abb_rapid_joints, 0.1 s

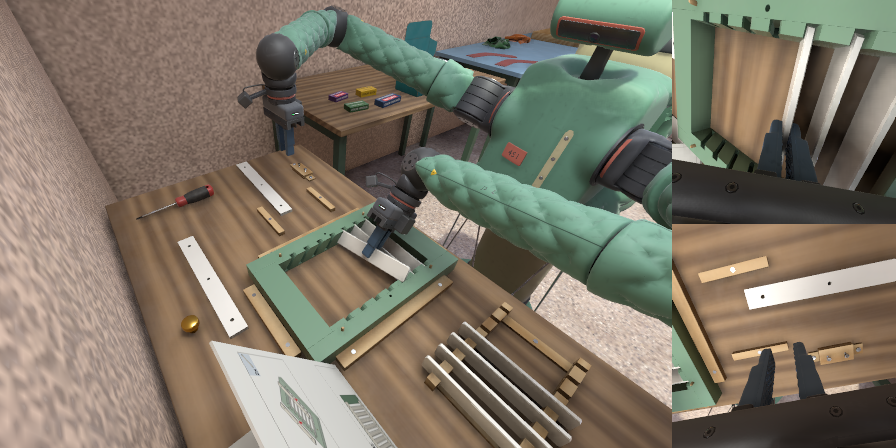R joints 123 59 -112 110 -72 91 -138, 706 -342 155, -1 1 -100, 10 -99 -1, 22. L joints 105 28 -102 126 62 -86 17, 664 -25 36, 57 4 -82, -81 -8 -58, 6. Torso joints 464. Camera 990 320 532, -42 -62 -67, -84 54 3
T_ROB_R: MoveAbsJ [123.5,59.0,-112.1,110.3,-72.0,90.5,-137.7], vmax, fine, tool0;
T_ROB_R: g_MoveTo 21.8;
T_ROB_L: MoveAbsJ [104.7,27.5,-102.4,126.3,62.3,-86.1,16.7], vmax, fine, tool0;
T_ROB_L: g_MoveTo 6.0;
Set_torso [463.8];

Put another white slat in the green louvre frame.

T_ROB_R: MoveAbsJ [123.7,59.2,-112.0,110.7,-72.0,90.6,-137.5], vmax, fine, tool0;
T_ROB_L: MoveAbsJ [105.1,30.1,-100.6,129.1,61.8,-82.6,16.4], vmax, fine, tool0;
T_ROB_L: g_MoveTo 0.0;
